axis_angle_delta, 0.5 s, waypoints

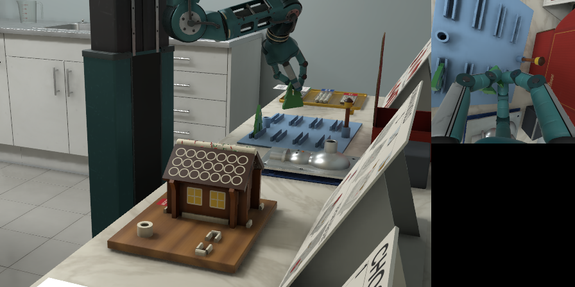R 213 309 954, 27 47 -84, 96 -7 27, 1, tips 0 -10 151, 4 2 149, -10 6 151. Base. Camera 857 -1068 1234, -53 80 -29, 83 56 2

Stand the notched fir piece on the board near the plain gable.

position: 7.6 -9.7 1.5; rotation: -0.10 -0.03 -0.99 21.5; gripper: 0.0; thumb: -0.1 1.3 -0.8; index: -1.0 -0.6 -0.7; middle: 1.7 -1.3 -1.2
base: 0.0 0.0 0.0
